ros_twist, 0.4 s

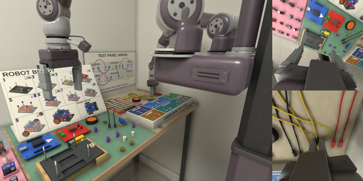R 523 -305 16, 0 0 -100, 22 -98 0, 11. L 309 400 233, 1 0 -100, 30 -95 0, 94. Base. Camera -158 550 358, 68 -68 -27, -70 -71 1

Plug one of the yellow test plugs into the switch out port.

right_twist: {linear: {x: 0.011, y: 0.008, z: 0.139}, angular: {x: 0.00, y: -0.06, z: -0.05}}
right_gripper: {position: 0.010}
left_twist: {linear: {x: 0.000, y: 0.000, z: 0.000}, angular: {x: 0.00, y: 0.00, z: 0.00}}
left_gripper: {position: 0.094}
cmd_vel: {linear: {x: 0.000, y: 0.000}, angular: {z: 0.000}}
